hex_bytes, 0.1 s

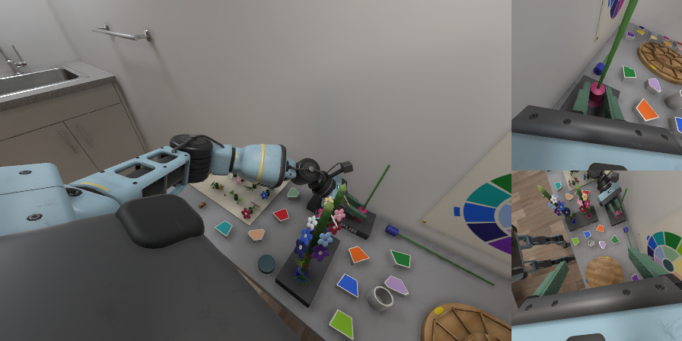R 366 133 103, -29 91 30, 71 -1 71, 110. L 310 474 343, 83 47 -31, -35 -1 -94, 24. Base. Head 44 42. Camera 521, 0 67 74, 100 0 0

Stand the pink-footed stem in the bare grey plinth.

8008008008008008000007F3801804800800800FEE800800800800800
